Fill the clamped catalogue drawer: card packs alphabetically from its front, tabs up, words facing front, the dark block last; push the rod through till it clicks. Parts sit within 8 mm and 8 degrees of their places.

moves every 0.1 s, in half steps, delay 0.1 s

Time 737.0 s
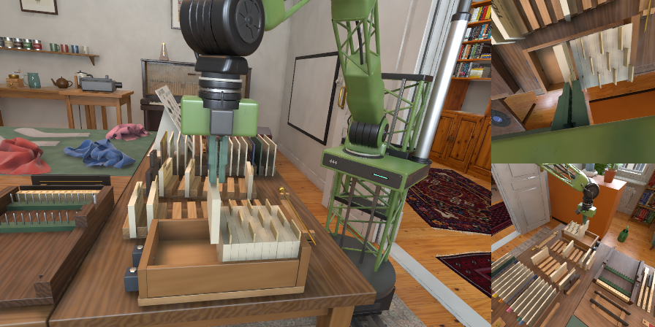C518 R492552352500600500598500518002e556438434

R503566501
R504556502
R504546500
R507534500
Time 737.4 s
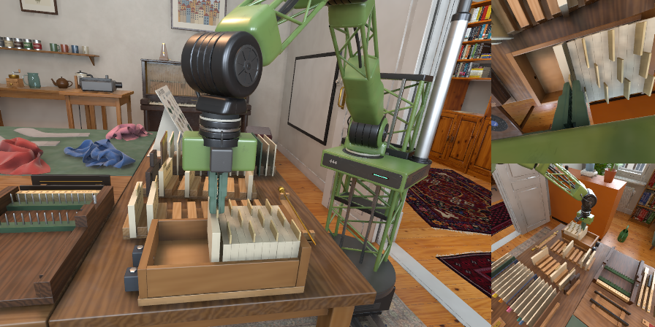C518 R493565352500600500598500518002e554443431

R508524502
hold
R500504500498500501510
hold
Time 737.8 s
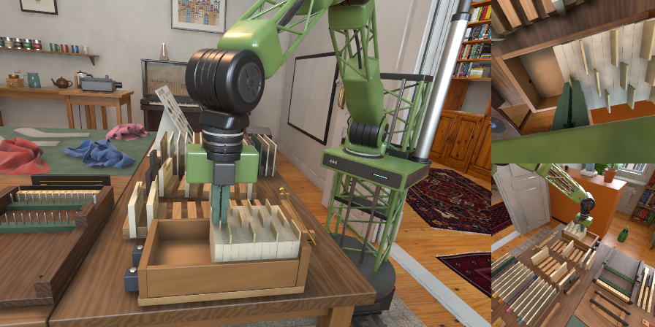C518 R494568352500600500598500518002e554443430

hold
hold
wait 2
R502488499
R500476504
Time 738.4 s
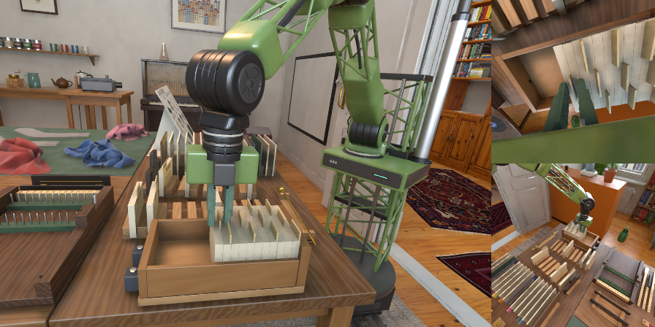C518 R494568352500600500598500518016e554443430

R495468531
R490472560
R487484583500498500500
R488496594
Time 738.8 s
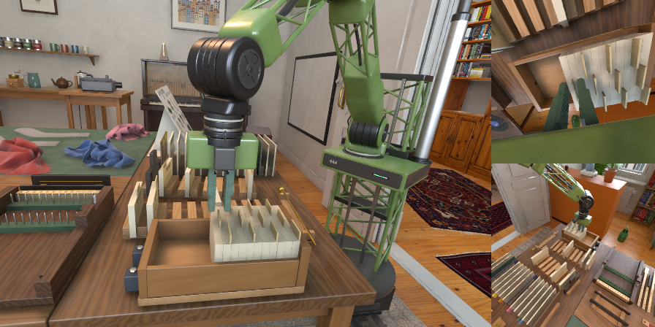C518 R493562361500600500598501518016e554435438

R487506597502496499500
R485508598502496499500
R487510597
R488508599500498500500
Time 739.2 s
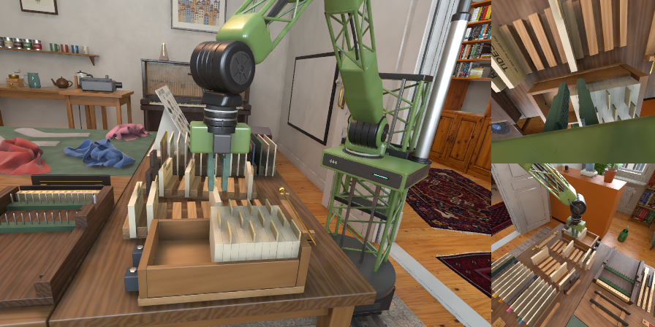C518 R490563379500600500598500521016e553429447

R488508594500496500500
R487508586
R489508563502498499500
R494504539
